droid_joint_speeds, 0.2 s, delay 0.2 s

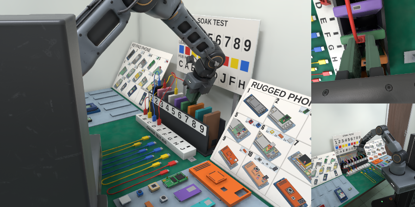R joints 65 41 88 33 53 -107, 356 -438 971, 42 15 -90, 36 -93 1, 11. Torso joints 548. Base. Camera -461 -154 1307, 90 -16 -39, -18 -98 0

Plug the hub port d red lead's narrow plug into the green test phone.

[0.00, 0.09, -0.10, -0.01, 0.01, 0.01, 1.00, 0.000, 0.000, 0.000, 0.00]
